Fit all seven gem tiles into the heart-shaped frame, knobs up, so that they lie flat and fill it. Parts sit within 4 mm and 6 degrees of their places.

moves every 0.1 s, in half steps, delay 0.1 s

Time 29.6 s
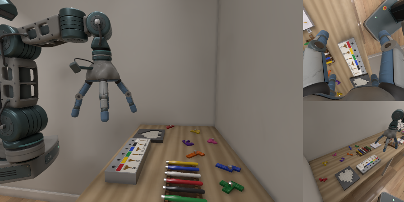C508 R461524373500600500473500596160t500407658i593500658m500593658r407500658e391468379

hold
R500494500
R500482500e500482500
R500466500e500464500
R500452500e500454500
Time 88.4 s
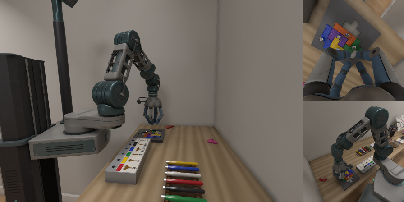C508 R504565485500600500535501594025t500478658i522500657m500522657r478500657e474456435

R585502585501536498500
R583502581501536498500
R575504574501534498500
R562512559501530498500
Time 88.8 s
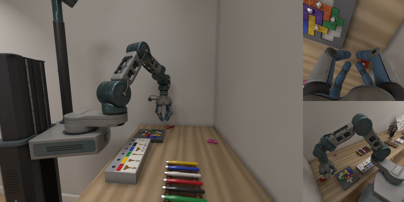C508 R522565502499600499559501581025t500478658i522500657m500522657r478500657e485465452

R545524543501524498500
R526536524503514497500
R512542512503506499500
R503534503501502498500
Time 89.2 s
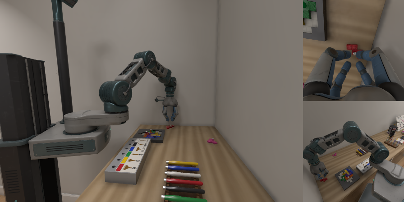C508 R532570512499600499572501569025t500478658i522500657m500522657r478500657e492474462

R499522502
hold
hold
hold
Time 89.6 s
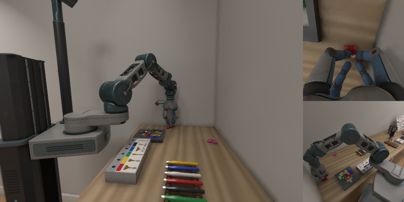C508 R532575513500600500573500568025t500478658i522500657m500522657r478500657e493476463

hold
R500502500
R500506500
R500508500
R498510499
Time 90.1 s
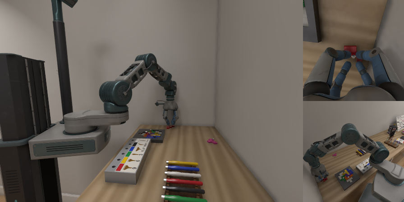C508 R532576513500600500573500568025t500478658i522500657m500522657r478500657e493476463

R498512499
R500512500
R500510500
R500510500
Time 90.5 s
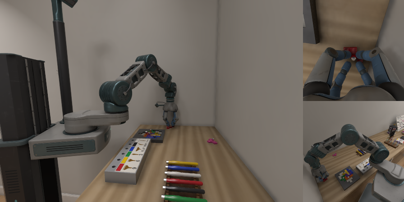C508 R532578513500600500573500568025t500478658i522500657m500522657r478500657e493477464

R500510500
hold
hold
Rt500503500i498500500m500498500r502500500
Rt500505500i495500500m500496500r504500500
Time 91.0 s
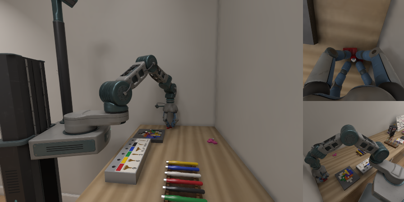C508 R532580513500600500573500568025t500478658i522500657m500522657r478500657e494478464

Rt500505500r504500500
Rt500505500i495500500m500496500r504500500
Rt500505500i495500500m500496500r505500500
Rt500505500i495500500m500496500
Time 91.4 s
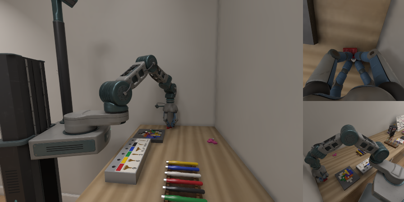C508 R532580513500600500573500568014t500484658i517500657m500518657r482500657e494478464

Rt500505500i495500500m500496500r505500500
R501500498t500502499i498500499m500498499r502500499
Rt500505497i492500496m500492496r508500496
Rt500509494i486500492m500486492r513500492
Rt500510494i485500491m500485492r515500492
R500482500r514500492
